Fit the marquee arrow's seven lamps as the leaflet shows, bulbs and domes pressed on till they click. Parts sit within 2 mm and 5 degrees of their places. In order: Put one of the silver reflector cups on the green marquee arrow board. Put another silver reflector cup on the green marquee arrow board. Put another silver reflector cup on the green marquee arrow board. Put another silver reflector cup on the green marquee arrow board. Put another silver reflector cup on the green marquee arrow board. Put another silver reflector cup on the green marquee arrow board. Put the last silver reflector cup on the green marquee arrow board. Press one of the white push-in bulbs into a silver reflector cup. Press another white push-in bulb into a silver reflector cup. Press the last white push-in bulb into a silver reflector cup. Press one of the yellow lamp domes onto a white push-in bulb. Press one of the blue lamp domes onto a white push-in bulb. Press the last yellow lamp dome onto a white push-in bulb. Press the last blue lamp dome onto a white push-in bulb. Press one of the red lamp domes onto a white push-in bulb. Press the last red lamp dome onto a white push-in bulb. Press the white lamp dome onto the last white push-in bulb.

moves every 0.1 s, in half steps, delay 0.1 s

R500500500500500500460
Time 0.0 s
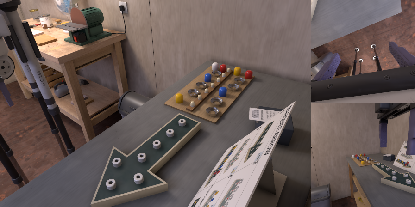C534 R384579365500600500424500435110e299545381

R506502513500496500460
R515506533500492500460
R530512557500486500500
R541518577500480500466
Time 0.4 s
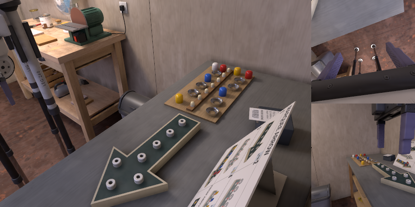C534 R387581371500600500428500431083e301545380

R547520590500476500500
R549520596500474500500e546490489
R548520598500474500500e554488490
R548520598502474500500e560488491
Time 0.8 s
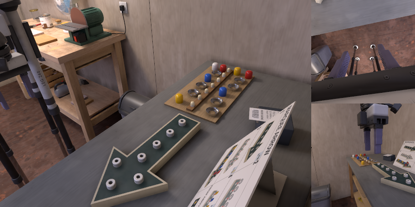C534 R397585390500600499441499419064e310544378

R551520596502474500500e571498486
R551520596502474498500e586522476
R551520596500476498500e592522479
R549522596500476500500
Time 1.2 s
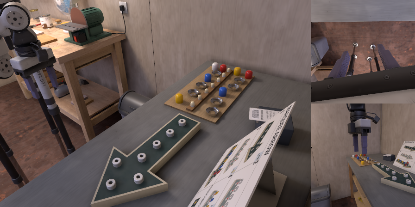C534 R408589409500600500456500410064e327546374

R549520596500474500500
R549520596502474500500e605514503
R551520594502474498500e612526506
R551522594500474498500e611518516
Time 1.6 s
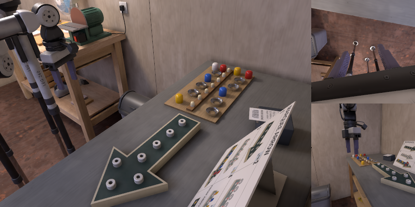C534 R420593430500600500475500403064e348547374

R551520596500474498500
R548520598500476500500
R549520596500476500500
R551520596500474500500
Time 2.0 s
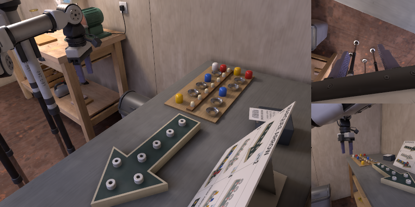C534 R429597448499600499490499400064e370547381

R547518592502476498500
R544518585502478498500
R536514570500482498500
R529510553500486498500
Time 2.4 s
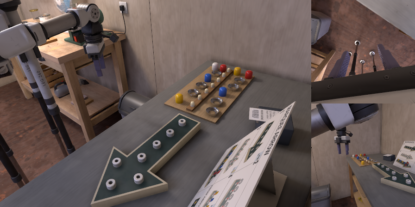C534 R439601465500600500506500400064e386548392

R517506533500490500500
hold
hold
hold
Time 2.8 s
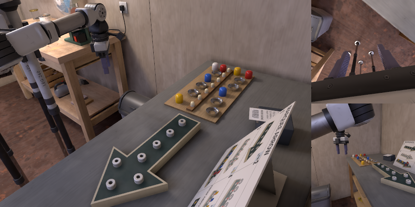C534 R441602469500600500510500401064e390549395

hold
B501500500
B505503503
B512508509
R502502500 B522515515
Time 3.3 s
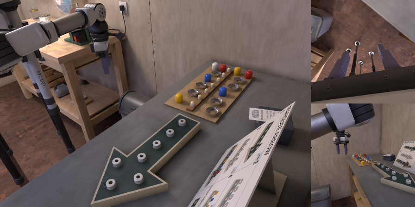C534 R442601469500600500511500401064e393549395

B531520521
B539525526
B545530530
B551534534
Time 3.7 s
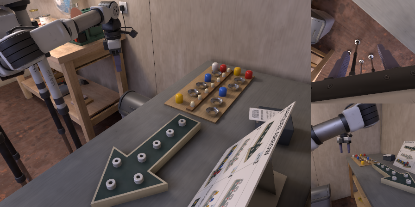C534 R462601475500600500518500402064e417549397

B555537537
B558539540
B560541541
B560542541
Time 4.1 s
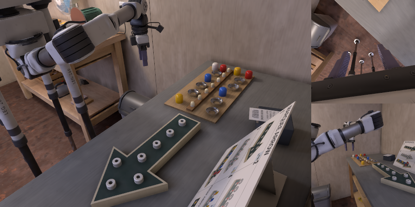C534 R487602485500600500527500404064e455549405

B559541540
B557539539
B554536537
B549533534
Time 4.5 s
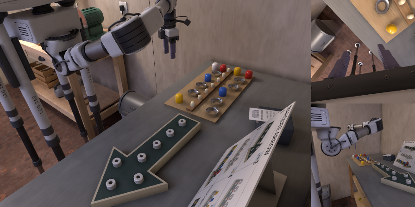C534 R516602500500600500538500408064e493549417

B543529529
B536524525
B528518519
B520512514
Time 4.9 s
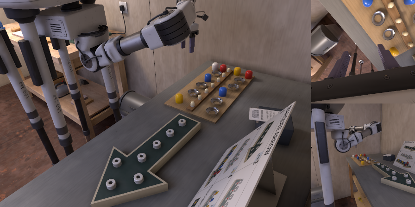C534 R537602514500600500546500411064e516549427

B511507507
hold
hold
hold
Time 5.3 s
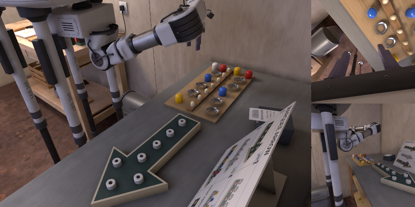C534 R540602516500600500547500412064e520549429

hold
hold
hold
hold
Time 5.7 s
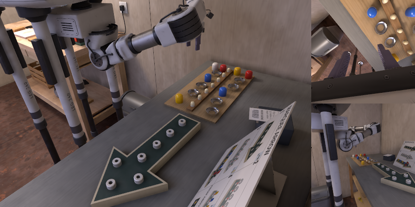C534 R539602516500600500547500412064e520549429

R519504507500508500500
R543510512500516498500
R566518520500526498500
R577522524500532498500
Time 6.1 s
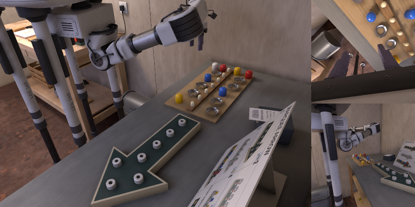C534 R547603518501600500538499407064e522550432

R583526528502536498500
R583532528503536496500
R581538526501536496500
R577542524501536496500
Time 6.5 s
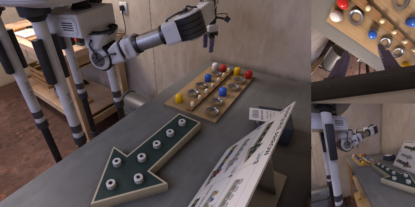C534 R563610523502600500514499401064e526553441

R573552523501536496500
R568562522503534496500
R554570518503528496500
R539570512501522496500
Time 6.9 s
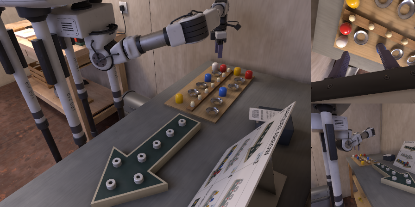C534 R577622527503600500491500400064e530560449

R521562507500514498500
R508548503
R502526500
hold
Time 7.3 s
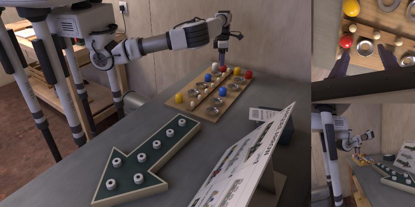C534 R580632528504600499485500401064e532565451

R500500500
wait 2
R484506502500502500500
R471516502
R471530502
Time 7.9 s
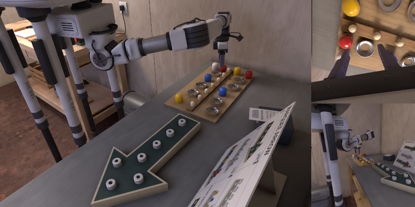C534 R578632528504600499484500401064e532565449

R484542500
R492544501
R496538499500500500500
R500522500
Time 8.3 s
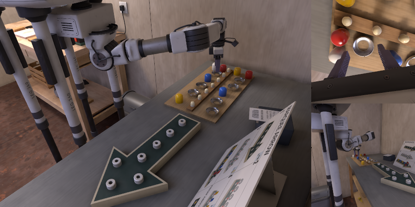C534 R574640528504600499484500401064e532569449

hold
hold
hold
R500512500
R500524502
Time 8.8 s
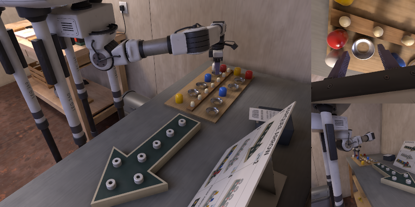C534 R575642528505600499484500401064e532569449

R498528502
R500520500
R500510500
hold
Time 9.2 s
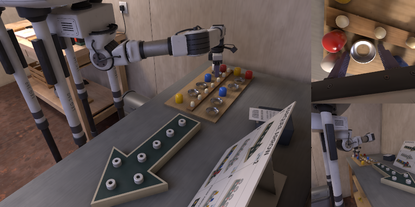C534 R574647528504600499484500401064e532572449

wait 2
R500500500500500500460
R500500500500500500460
R500500500500500500460
hold
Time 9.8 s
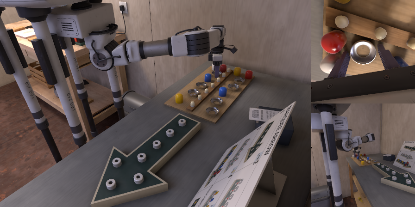C534 R574647528504600499484500401058e532572449

R500500500500500500460
R500500500500500500490
R500490500500500500490
R500470500500500500490
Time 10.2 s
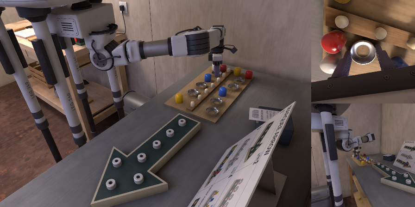C534 R574646528504600499484500401053e532571449

R500448498
R497434493
R490434482
R483440465
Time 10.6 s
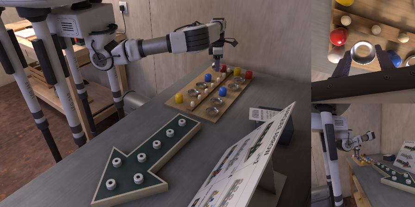C534 R574635527505600500484500401053e531565447

R470454443
R457468421
R449482406
R446492399
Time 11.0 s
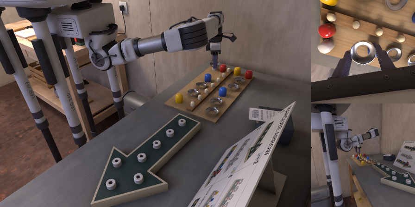C534 R566628513505600500484501401053e525559431

R446498399e447478403
R446500399
R446502397
R446502397
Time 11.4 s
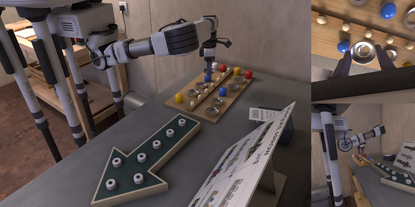C534 R554627492505600500484501401053e513556412

R446502399
R446500399
R446500399
R446500397
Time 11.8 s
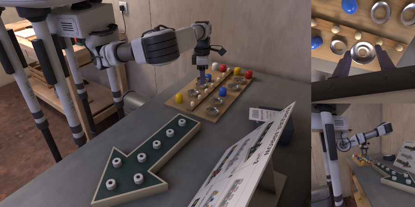C534 R543627472505600500484501401053e495555395

R446502397
R446500399
R446500399
R448500399498500500500
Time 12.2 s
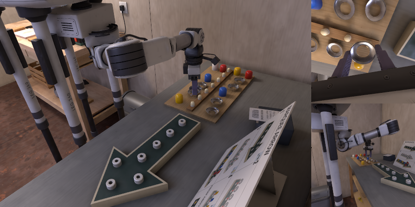C534 R531627452505600500484501401053e472556382

R448502399
R446502399
R448502401
R453506408
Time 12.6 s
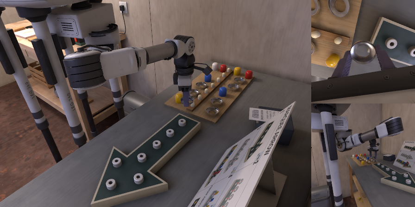C534 R519627429505600500484500401053e446559377

R461508423
R468510443
R479508463
hold
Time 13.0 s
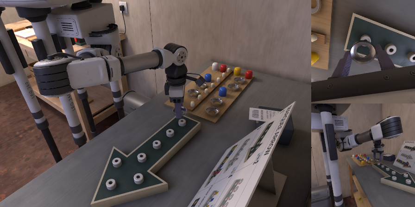C534 R513629419505600500484500401053e431562377

hold
R502500500
hold
R502502500
R512510500500500502500
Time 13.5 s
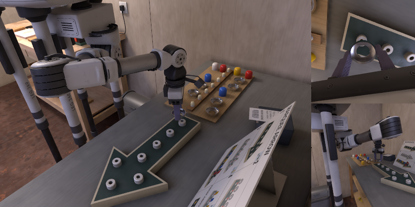C534 R513629419505600499484500401053e431562377

R522520499
R520530499502500502500
R508536499
R500530498
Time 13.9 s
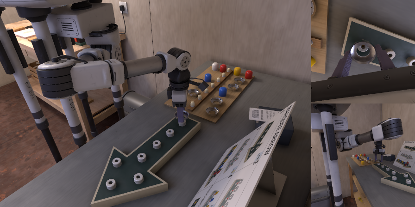C534 R516634418503600500484500401053e435564376

R500520500
R502516500
R500518500
R500516500
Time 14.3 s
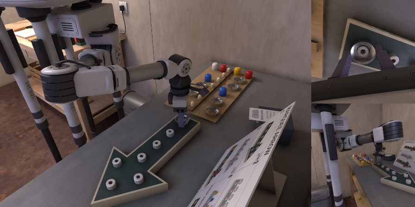C534 R516639418503600500484500401053e436566375

R500512500
hold
R500502500
hold
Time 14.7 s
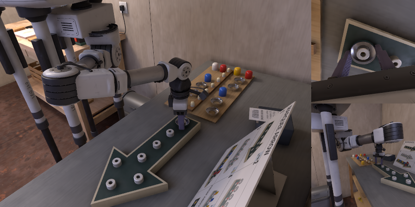C534 R516641418503600500484500401053e436567375

hold
R500502500500500500511
hold
hold
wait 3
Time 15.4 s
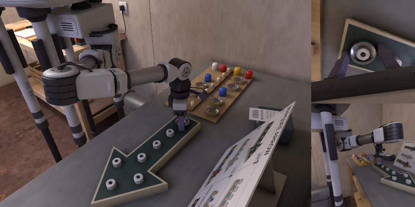C534 R516641418503600500484500401064e436567375

R500488500
R502468502
R510456512
R523454526500502502500
R540462544
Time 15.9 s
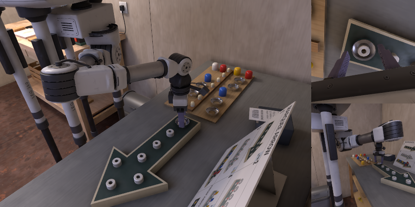C534 R517634420503600500484500401064e439563376

R557470563500504502500
R570482577500504500500
R575492582500504500500
R575498584502504500500
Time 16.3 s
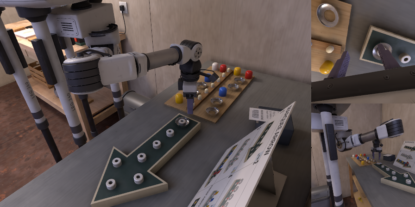C534 R530629432502600499481500402064e461560378

R575500584502506500500
R577500584500506500500
R577498584500504500500
R577498584500504500500
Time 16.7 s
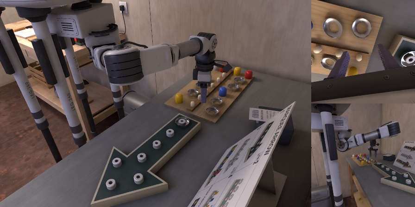C534 R545629449501600499478500403064e485559387

R575500584
R577500584500504498500
R577500584500506498500
R577500582500506500500
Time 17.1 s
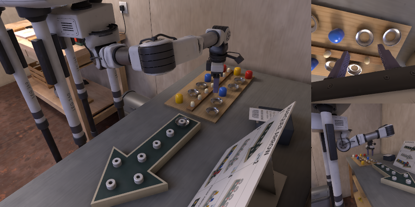C534 R561629466501600499475500403064e504560400

R577500582502504500500
R577500582502504500500
R577500584500504498500
R577502584500504498500
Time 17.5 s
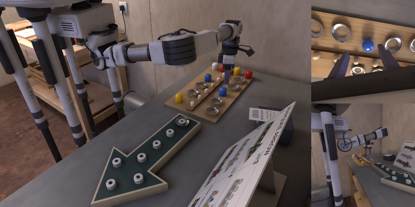C534 R577629482500600500471500404064e519563418

R575504584500504500500
R572512577500504500500
R565520568500504498500
R549530550500504498500
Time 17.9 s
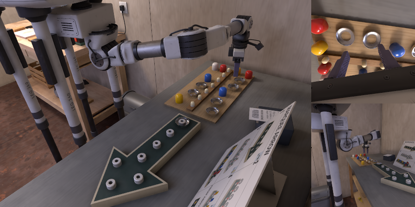C534 R592630499500600500468500405064e529568438

R532540531
R516548513
R506550503
R502536500
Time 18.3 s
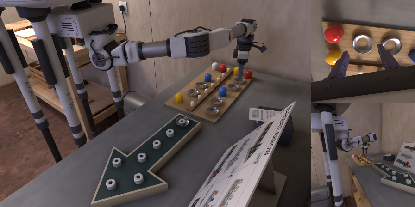C534 R598639504500600500467500406064e532573444

R500518500
R500504500
hold
hold
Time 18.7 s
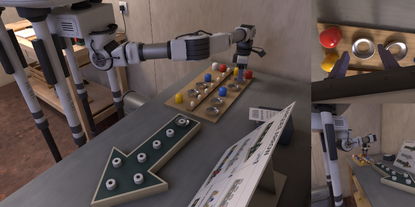C534 R598642504500600500467500406064e532574444

R500512500
R500524500
R500528498
R500520498
